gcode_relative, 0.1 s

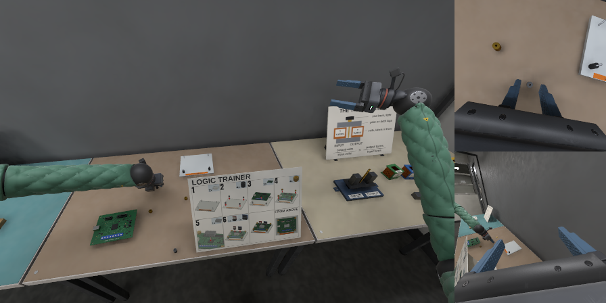R 793 -368 477, 46 89 -7, 87 -43 23, 110. L 690 378 31, 43 10 -90, 22 -97 0, 38. Base. Camera 145 3 767, 74 3 -67, 4 -100 0

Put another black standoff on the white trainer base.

T2 G91 G1 X2.1 Y0.2 Z-3.3
